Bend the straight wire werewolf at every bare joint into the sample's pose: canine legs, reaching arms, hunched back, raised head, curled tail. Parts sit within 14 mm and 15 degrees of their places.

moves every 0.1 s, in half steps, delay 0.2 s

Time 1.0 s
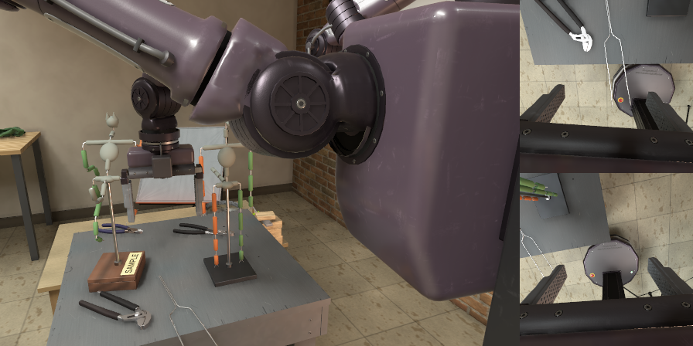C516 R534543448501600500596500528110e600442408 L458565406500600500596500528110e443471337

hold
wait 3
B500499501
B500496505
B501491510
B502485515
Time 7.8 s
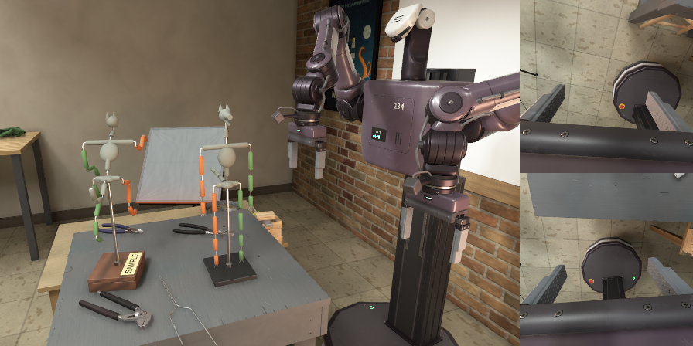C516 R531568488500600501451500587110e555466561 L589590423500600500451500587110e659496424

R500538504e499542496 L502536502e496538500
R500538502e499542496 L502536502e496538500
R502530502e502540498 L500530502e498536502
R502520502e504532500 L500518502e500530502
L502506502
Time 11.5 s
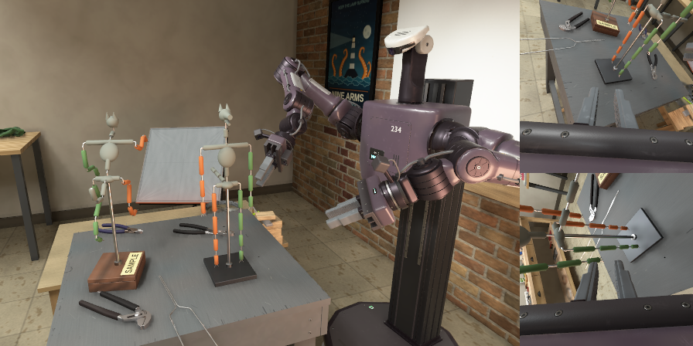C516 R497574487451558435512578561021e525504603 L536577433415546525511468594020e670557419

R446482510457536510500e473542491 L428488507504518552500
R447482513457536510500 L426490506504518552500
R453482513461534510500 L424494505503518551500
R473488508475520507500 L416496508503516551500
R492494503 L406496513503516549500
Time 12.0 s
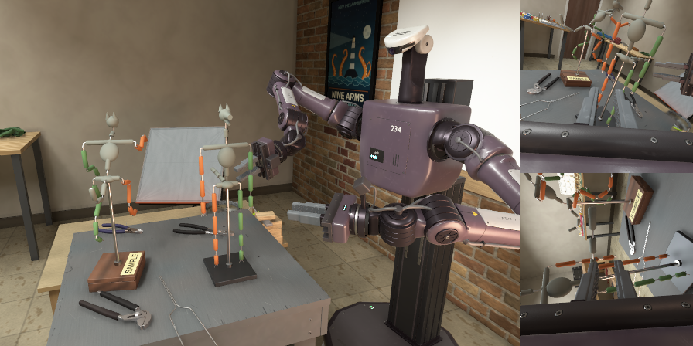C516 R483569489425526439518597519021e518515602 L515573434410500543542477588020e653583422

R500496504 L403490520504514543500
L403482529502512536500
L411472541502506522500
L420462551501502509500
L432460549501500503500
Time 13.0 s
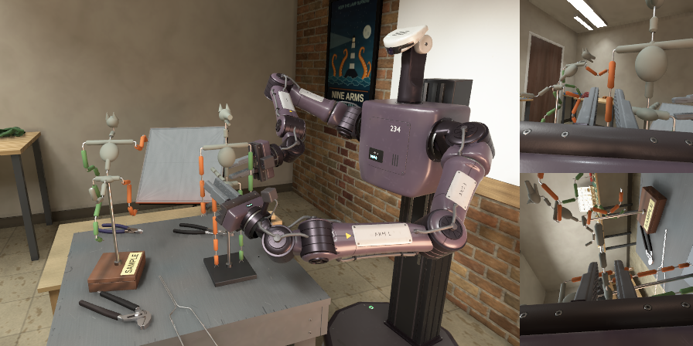C516 R479568491419517444516598507021e517517600 L472562450429458556561500579020e600586436

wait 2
R504498502
L504498500
hold
R502496501 L504496502
hold
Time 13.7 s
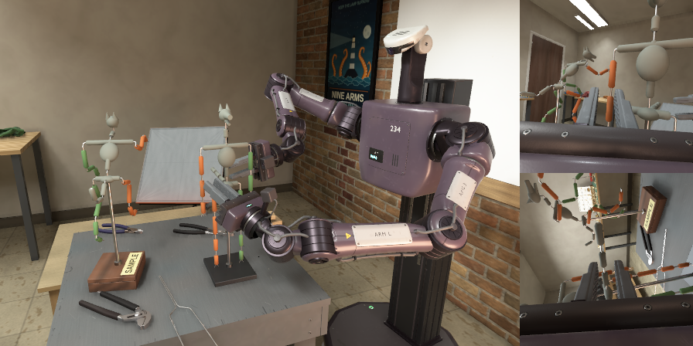C516 R479568490419517444516598507021e517517600 L472562450428458555561500579020e600586435

hold
R479500483498502499500
R458500465
R459502463500502500500
R470502474499502502479
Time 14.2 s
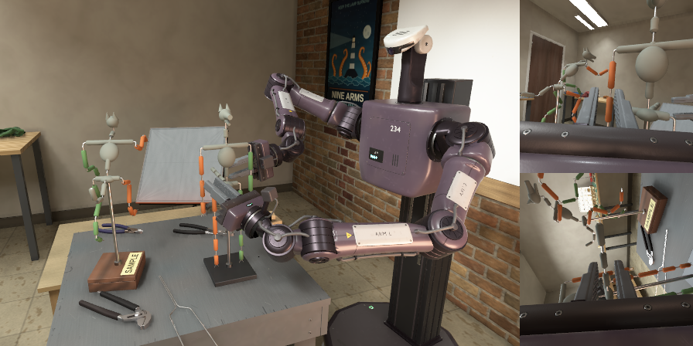C516 R477567489419517444516598506021e517517598 L472562450428458555561500579020e600586435

R488498488
R500498500500500500500
R503498503
hold
L502500501
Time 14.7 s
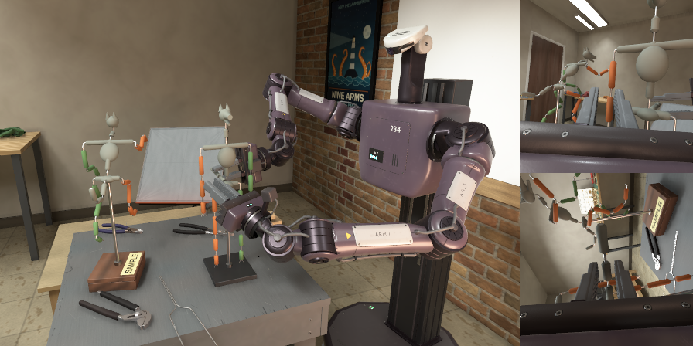C516 R470568483418516445516599505021e516517592 L472562450428458555561500579020e600587435

hold
hold
R500500500496500498500
R500508500483500493500
R501518498466500488500
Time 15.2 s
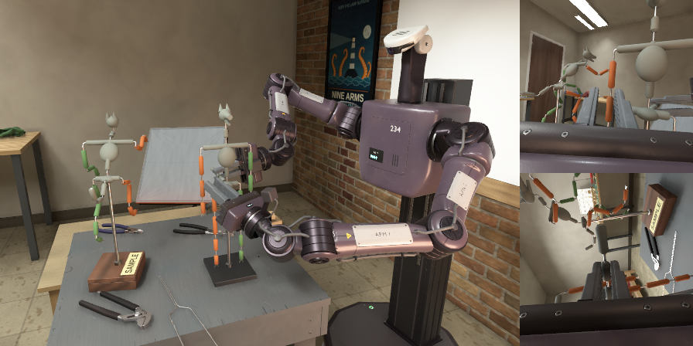C516 R470568483418517445516599506011e516517593 L472562450428458555561500579020e600587435

R502526494456500481500
R506528492454500481500e486534488
R506528490454500481500e482550486
R507526488452500480500e481554479
R506524485456500481500e481558473
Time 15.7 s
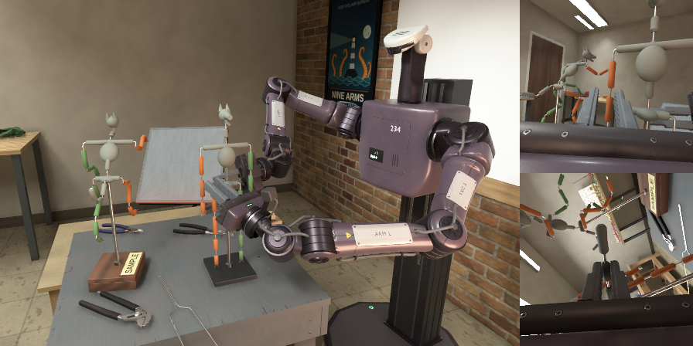C516 R470574482420507441529591471011e514520592 L472562450428458555561500579020e600586435

R506520485465500485500e486550470
R506510492495500496500
R503500497527500509500
R502496501543500516500
R502494501549498518500
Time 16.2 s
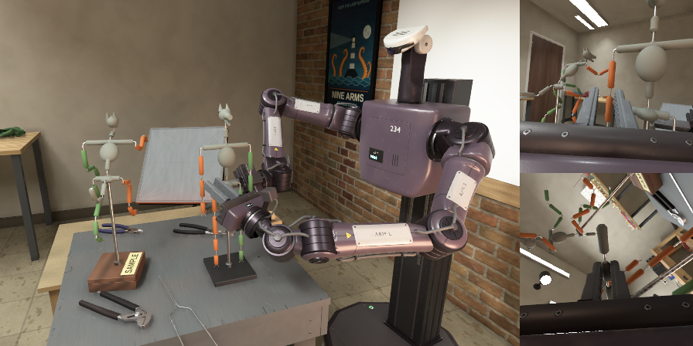C516 R471578480420500440537578450011e511530586 L472562450428458555561500579020e600587435

R503494499551498519500
R503494499552498520500
R503494499552498520500
R505494498551498519500
R506494496547500517500
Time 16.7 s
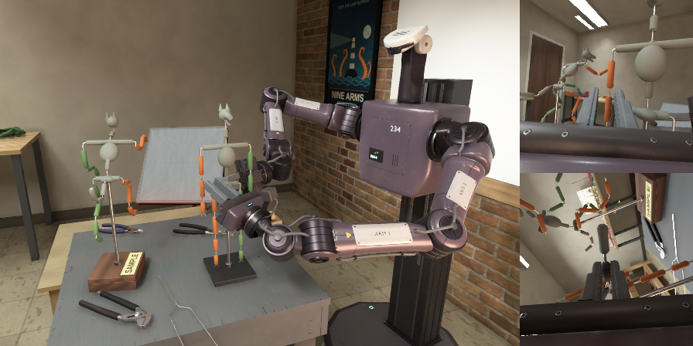C516 R470576481419513443522597490011e512529593 L472562450428458555561500579020e600587435

R506496496543498516510
R506500496528498510500
hold
hold
hold
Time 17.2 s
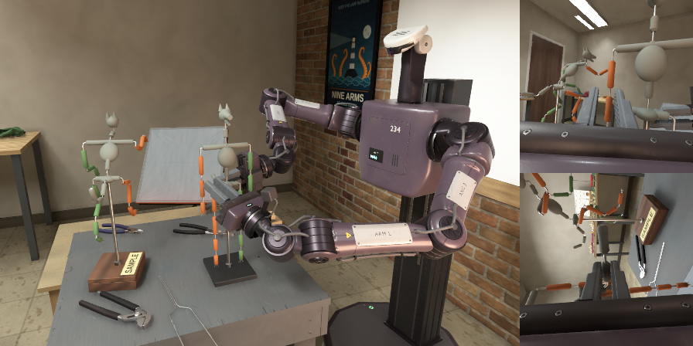C516 R470574481417520449510597521015e511529592 L472562450428458555561500579020e600587435

hold
R500496506
R492492525
R485490546498500499500
R484488550
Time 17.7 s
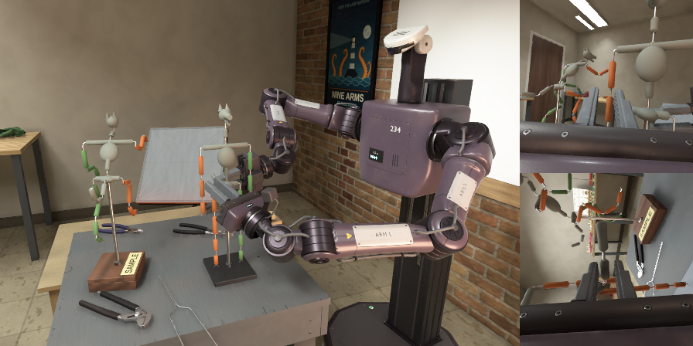C516 R470574481417520448510597523021e511529591 L472562450428458555561500579020e600587435

R487490542498500499500
R493494523
R499496508
hold
hold
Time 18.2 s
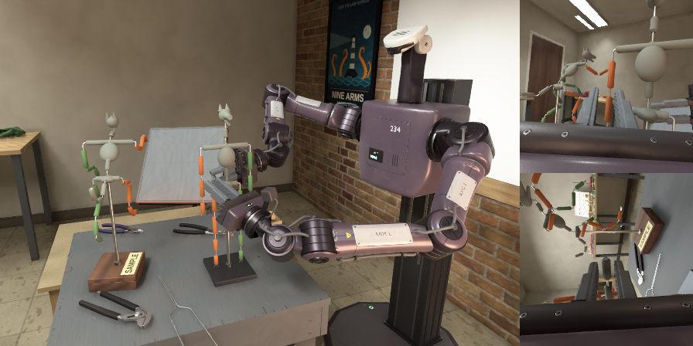C516 R466572491417520448510597521021e514526602 L472562450428458555561500579020e600587435

R500500500496498498500
R497500501494496500479
hold
hold
R502498501
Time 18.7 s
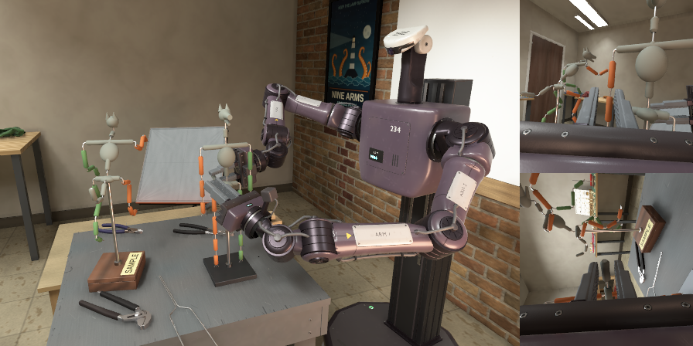C516 R466573491418519446510598519021e514526603 L472562450428458555561500579020e600587435

hold
hold
R502498501504500502500
R502496501517500507500
R502492501530500512500
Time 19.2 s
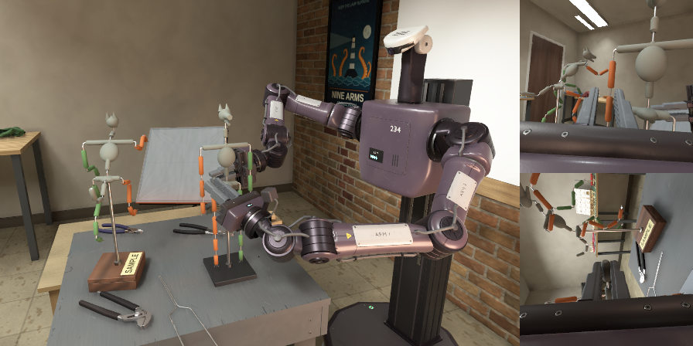C516 R466573491418519446510598519011e514526604 L472562450428458555561500579020e600587435

R503492499539500516500
R503492497544500519500
R503492497546500519500
R504492495546500519500
R504494495544500519500
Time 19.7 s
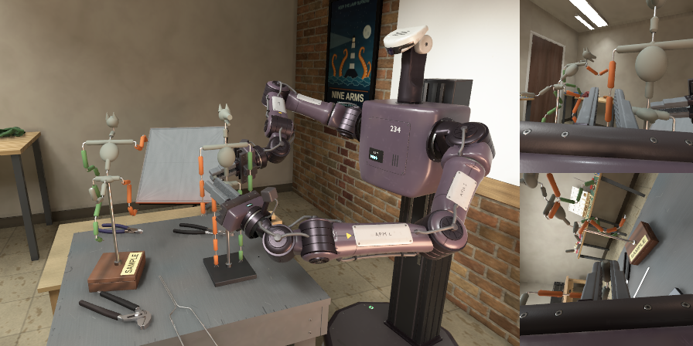C516 R466571491415524453498587548011e514523599 L472562450428458555561500579020e600587435

R505494493544500519500
R505494493546500519500
R505496493545500517500
R504498491543500516500
R503498493537500515511
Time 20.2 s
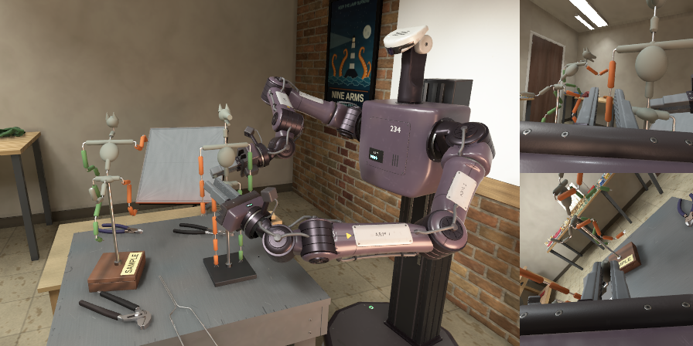C516 R467569490410526464486559580011e514519585 L472562450428458555561500579020e600587435

R504500495522500509500
hold
hold
R502498501
hold
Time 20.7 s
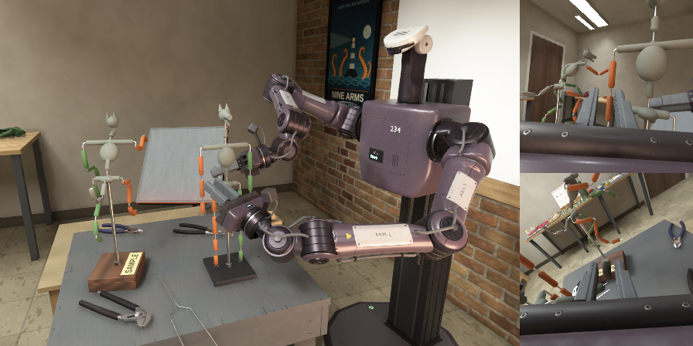C516 R467569488408526470482539590022e516517576 L472562450428458555561500579020e600587435

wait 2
R530490512e509480493 L512490503498500499500
R553484529502498501500e524456490 L518480508
R540480556e531440519 L500472520
R505484580500500500540e525450560 L472470531
R476490594499502497540e510480595 L459474537
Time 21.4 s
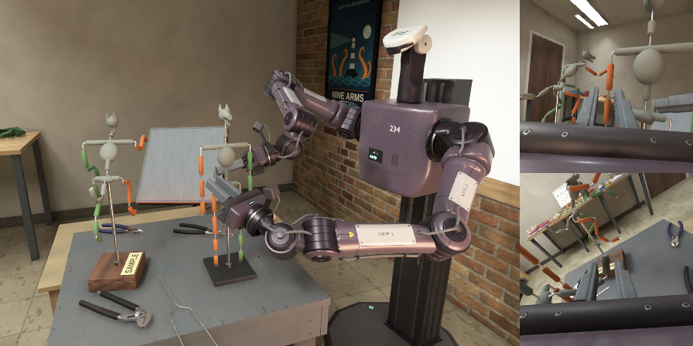C516 R472567491408525470481539590022e518512575 L474560450428459556561500579020e602587434

R460496596501502498540e504504614 L463482532
R461494588500500500540e511514619 L475484524
R469492574500500500539e515518608 L485484515500500500479
R484494543e511514563 L494490508
Re504506517
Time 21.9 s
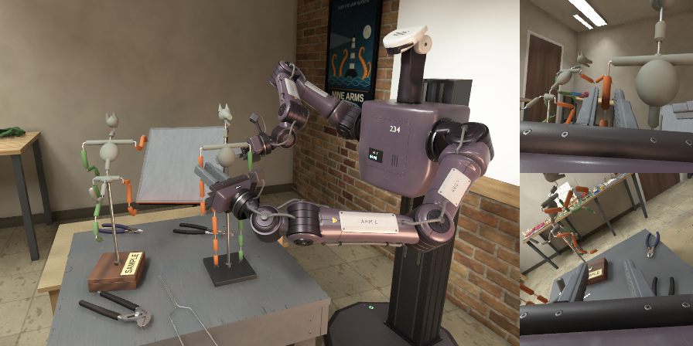C516 R466564515408526470481538590056e523507601 L465554458428459556561500579020e594583438

R503500499
R503498497
hold
L507500499497500501500
L507502494484500496500
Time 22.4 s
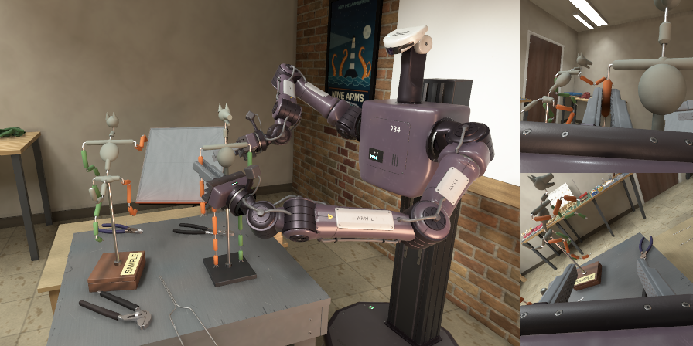C516 R464564520408526470482538591080e524508609 L464553459428459556561500579011e592582439

L508502492469500487500
L509502489459500483500
L509500489458500482500
L510500487457500484500
L510498487457502484500
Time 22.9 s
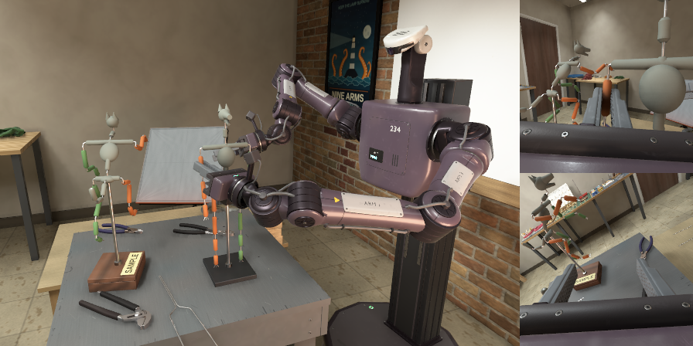C516 R464564520408526470482538591080e524508609 L464553457425480563562513578011e594575433

L510496487456502481500
L510496487456500481500
L510494487457500484500
L510494487457500484500
L509492489459500485500
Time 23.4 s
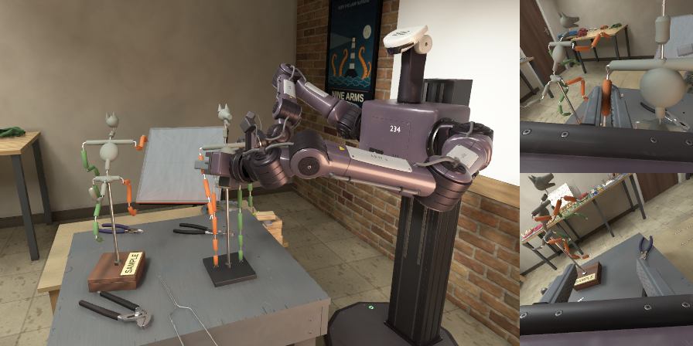C516 R464564520408526470482538591080e524508609 L465553454425519564566532568011e593554427

L509492489464500487510
L508494492479500493500
hold
hold
L504502502498500504500
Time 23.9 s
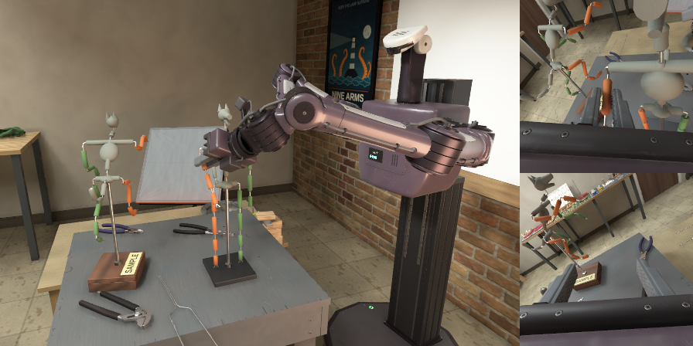C516 R464564520408526470482538591080e524508609 L466552452429545554570542557021e590537430

L501508498492486514500
L501510487486470529500
L506506481485464537500
L507504479485464537500
L505506483485464537500
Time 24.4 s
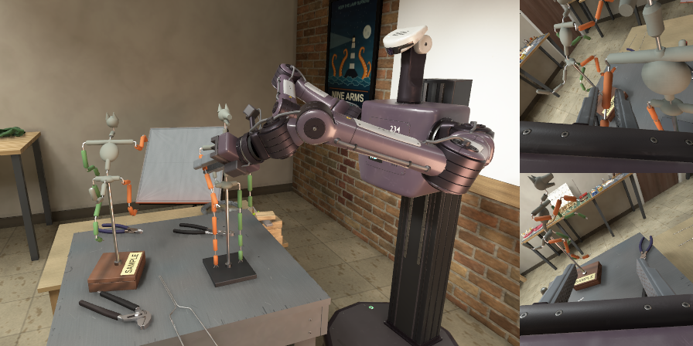C516 R464564520408526470482538591080e524508609 L466554450416537539554556563021e597544424

L504508484485464537500
L505508483485462535500
L508506482485462535500
L510506482483464536500
L510506482483464536500
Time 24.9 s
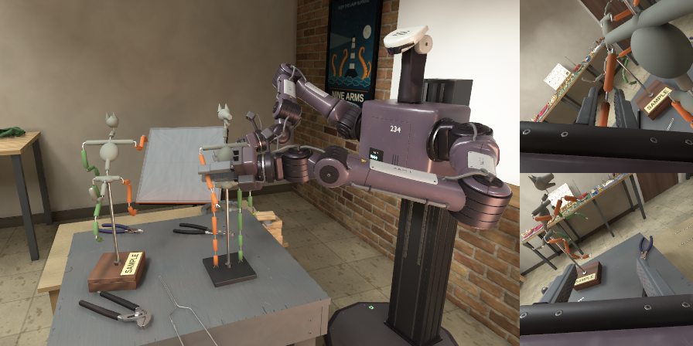C516 R464564520408526470482538591080e524508609 L467556445400508502508577564021e609560419

L511506485485462537500
L512506486483464534500
L508504490489478521500
hold
hold
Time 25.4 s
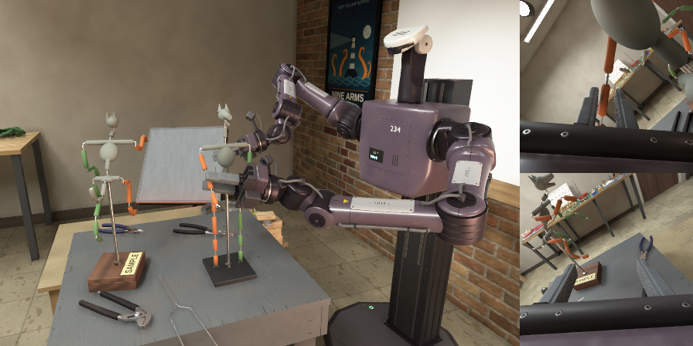C516 R464564520408526470482538591080e524508609 L470558440407476472465581547021e604571424

L504498502
hold
L503496499496498498500
L504494495490496498479
L505494498
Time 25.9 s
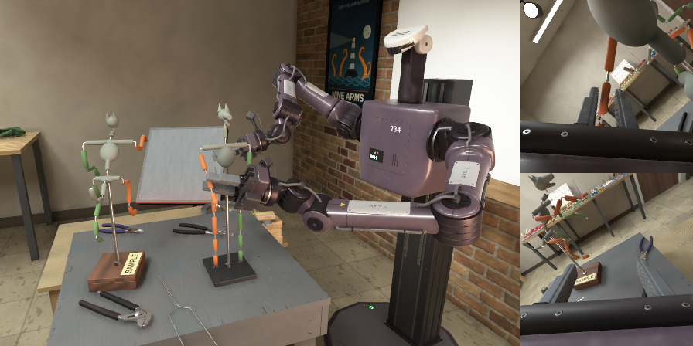C516 R464564520408526470482538591080e524508609 L470558440408474470463581546021e603572425

hold
hold
hold
hold
L503494499498500499500
L504488495483500493500
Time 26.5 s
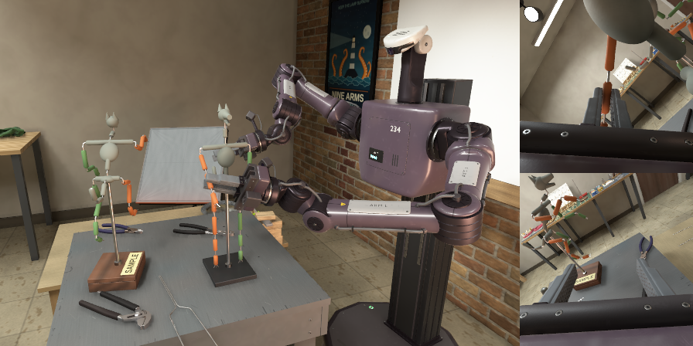C516 R464564520408526470482538591080e524508609 L471558439408474470463583542010e603572425

L506480492469500487500
L506476492459500483500
L505474493454500481500e513456479
L505474493452500480500e515452480
L505476493452500480500e513458484
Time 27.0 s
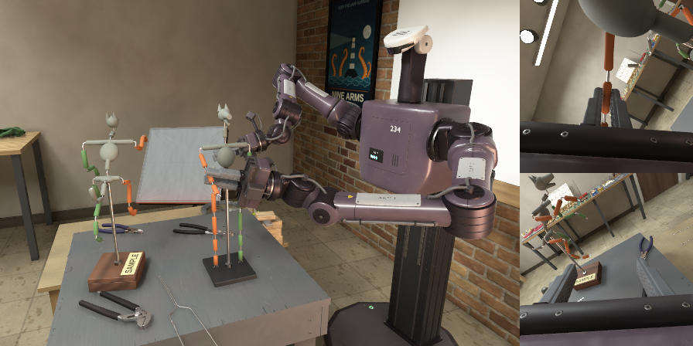C516 R464564520408526470482538591080e524508609 L471554438406478476473594520010e606567422

L503476497454500481500e512458488
L503474497454500481500
L503474499452500480500
L502476501452500480500
L501474503454500481500
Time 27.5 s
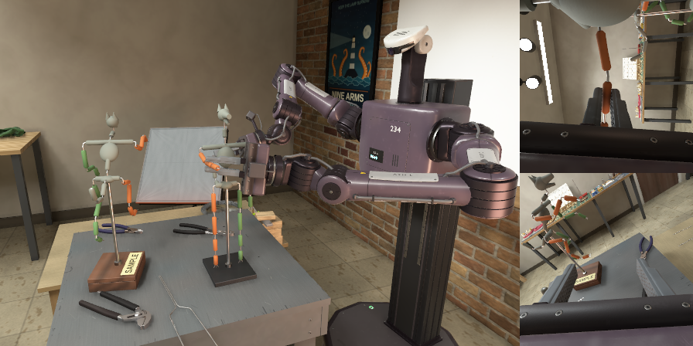C516 R464564520408526470482538591080e524508609 L472547437402487484491597477010e611554417

L501474503453500483500
L500476504451500482500
L500478506452500480500e496454505
L499476508452498480500
L499476508452498480500
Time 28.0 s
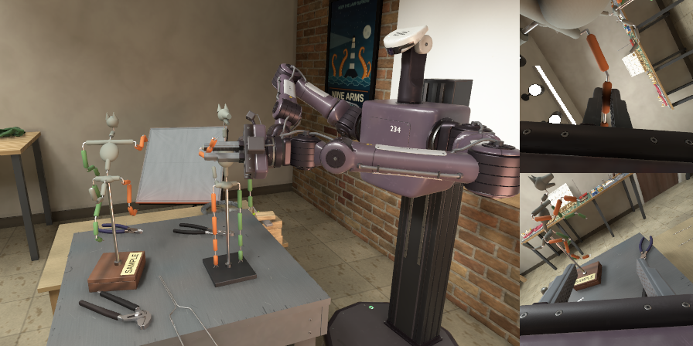C516 R464564520408526470482538591080e524508609 L471541438401499487507578438010e612544416

L498478510454498481500
L497480512454500481500
L497482512456500481500
L498484510461500484510
L500490506475500492500
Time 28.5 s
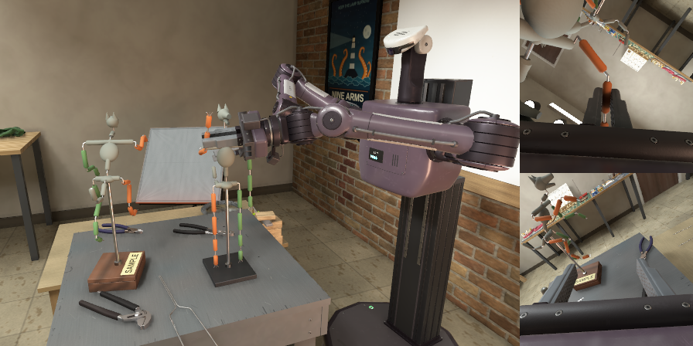C516 R464564520408526470482538591080e524508609 L470535441402512484519542411010e609532419

L502494501
hold
L503494499
L508476492504500502500
L511454483507500503500
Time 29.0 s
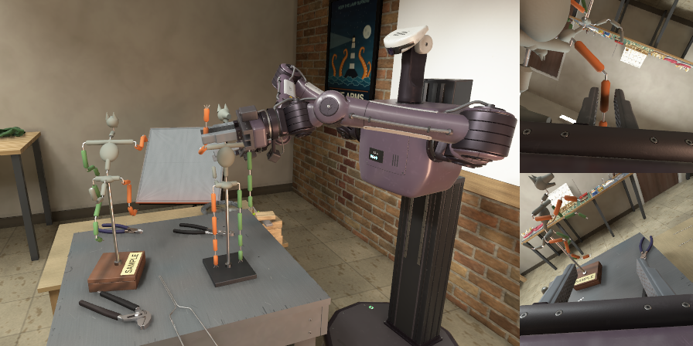C516 R464564520408526470482538591080e524508609 L469534442403515482521527406020e607528421

L513450479509500504500e509486499
L511458483507500503500
L507474488506500502500
hold
L503498499
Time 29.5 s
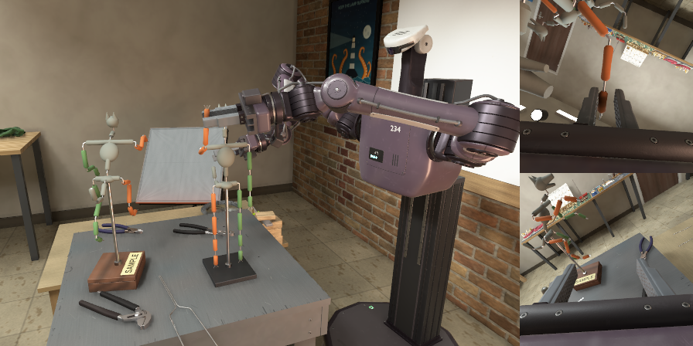C516 R464564520408526470482538591080e524508609 L471524438402514483520534408021e610525421

hold
L502498501
L501496503496498498500
L500494504493498497479
L500494504
hold
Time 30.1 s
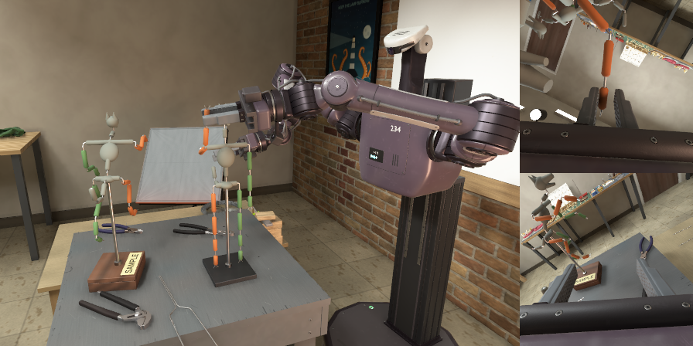C516 R464564520408526470482538591080e524508609 L471523438403514482521532408020e609525421

hold
hold
hold
L502498501501500503500
L503500497518500510500
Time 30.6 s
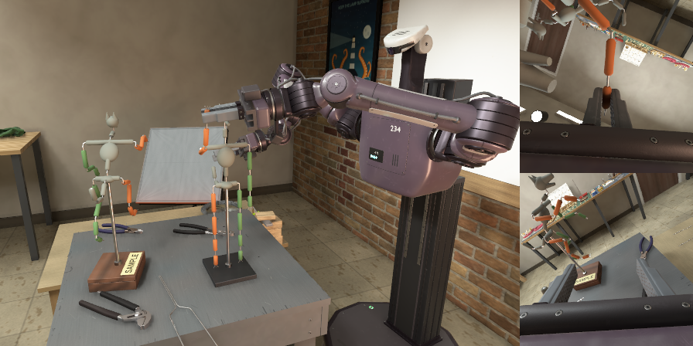C516 R464564520408526470482538591080e524508609 L471522438403514482521531407010e609524421

L504502495535500515500
L505504493544500519500
L505504493550500521500
L505506493551500523500
L504506495551500523500e506536492
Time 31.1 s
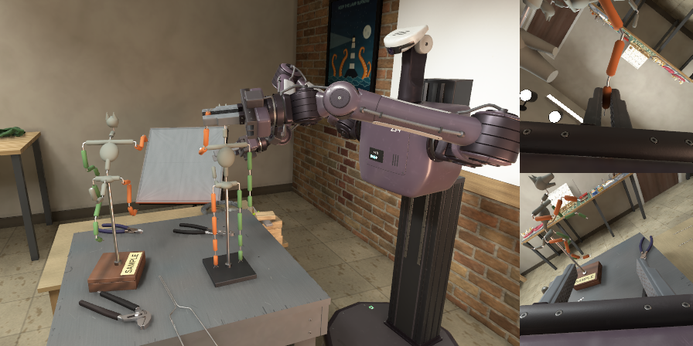C516 R464564520408526470482538591080e524508609 L471523437401507485516556419010e610529419

L504506495552500522500
L503506497552500522500
L505508498549500523500
L505508498549500523500
L504508500547500522500
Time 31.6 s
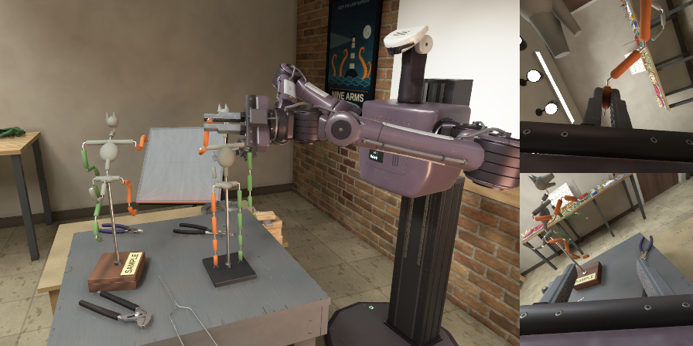C516 R464564520408526470482538591080e524508609 L472525435401493485501589455010e612540416

L504506502542500518511
L503502503524500510500
hold
hold
hold
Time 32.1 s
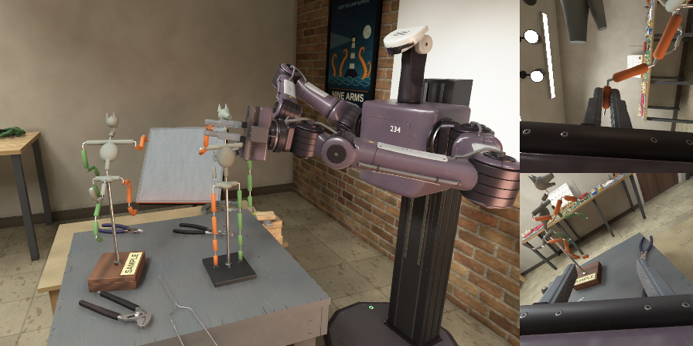C516 R464564520408526470482538591080e524508609 L473527434403485481487598486010e612548416

hold
L506500500502500501500
L532508507503502499500
L556518512509504495500e546502484
L549534512522512488500e542500487
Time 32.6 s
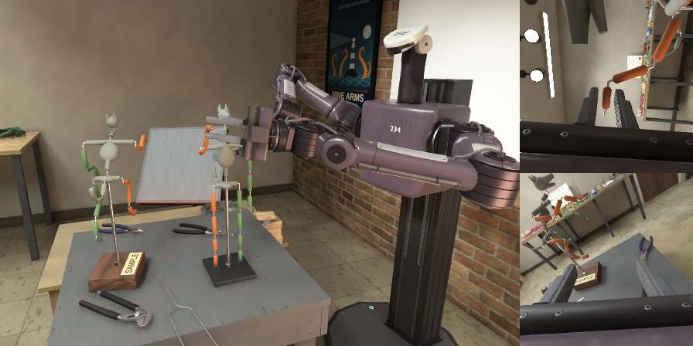C516 R464564520408526470482538591080e524508609 L474528434403485481487598487021e612549416

L527550513535520478500
L506560511539524473500
L494560510542524472500
L491560511542522472500
L492560514542522472500
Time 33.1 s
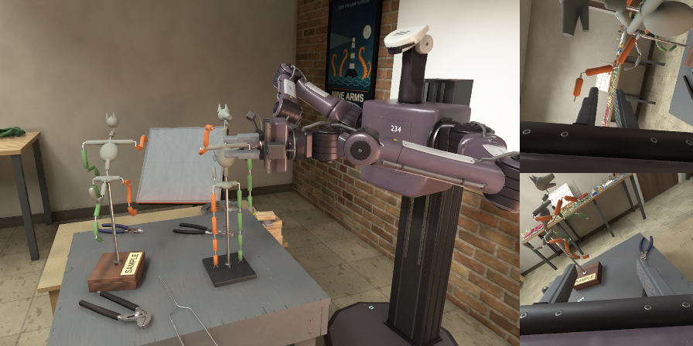C516 R464564520408526470482538591080e524508609 L482540438400505495504599515021e622550413

L492560514544524473500
L491562516543524475500
L493564517541524474500e475510509
L494562519541524474500e468506510
L494562519541522474500
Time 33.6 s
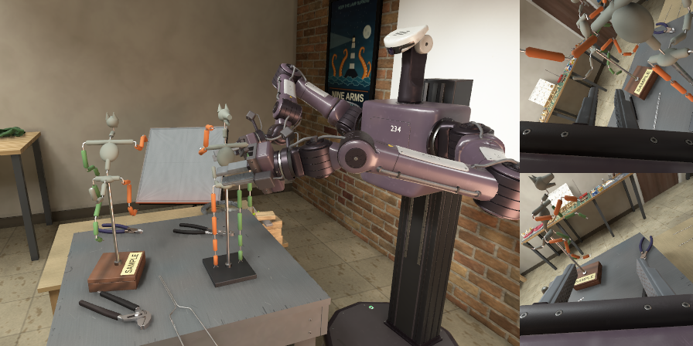C516 R464564520408526470482538591080e524508609 L478558441407527524535580549021e618553414

L495564522542524472500
L497564523542524472500
L496562524541524474500
L498562525541522474500
L500562526541522474500
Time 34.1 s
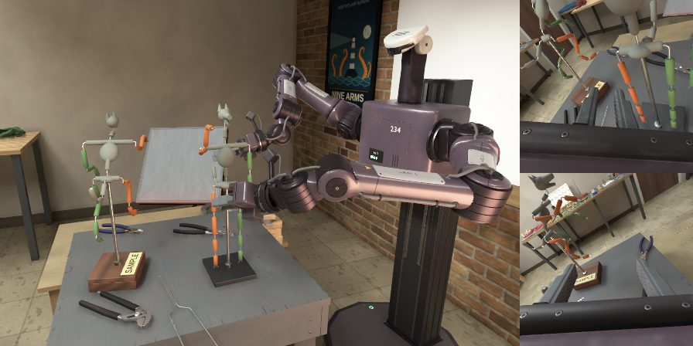C516 R464564520408526470482538591080e525509609 L477576447424533556565543563021e608556418

L502558527541522474500
L502550527538522477500
L502528516523514486500
L504506506
hold
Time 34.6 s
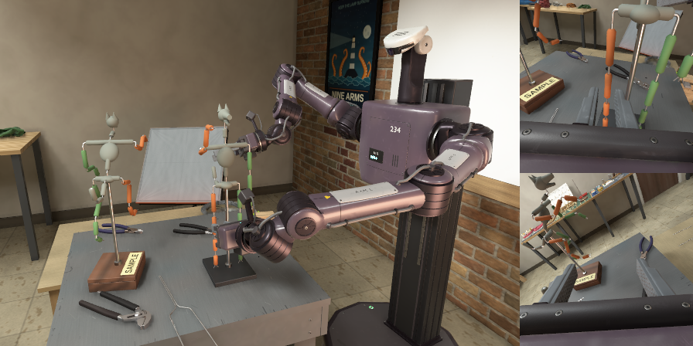C516 R464564520408526470482538591080e525509609 L476592453445522581583502556021e589559432

L507498499
hold
hold
hold
hold
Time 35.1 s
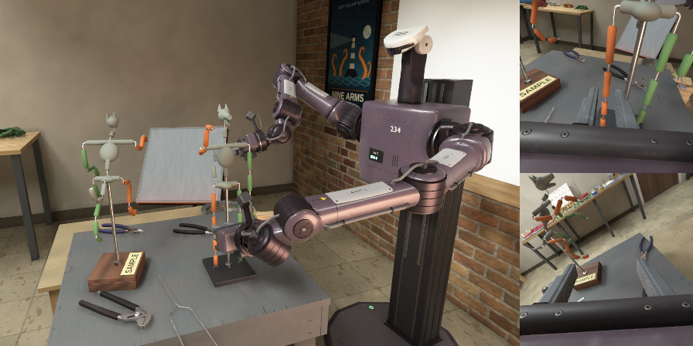C516 R464564520408526470482538591080e525509609 L476592453446522581583501555021e586558434

L505498504
hold
hold
L504498502
L498500510
L486504529
